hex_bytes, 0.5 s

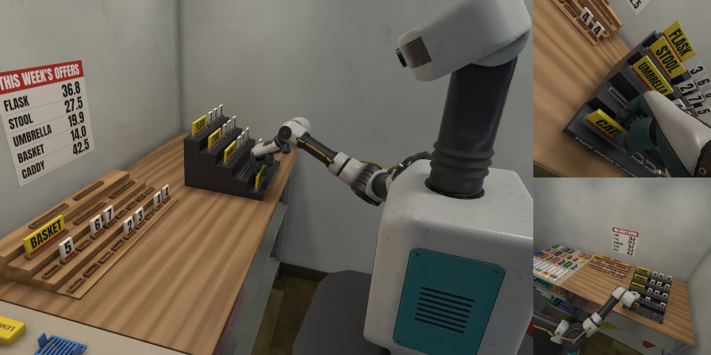R 24 536 1121, -3 98 17, -98 -6 20, 4, tips 15 35 125, 24 54 125, 7 54 126, -10 43 56, -22 42 51. Base. Camera 619, 4 44 89, 100 -9 0

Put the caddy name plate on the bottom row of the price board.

7FA800801806822803FF3800800800800800800800800800800800800800800800800800800
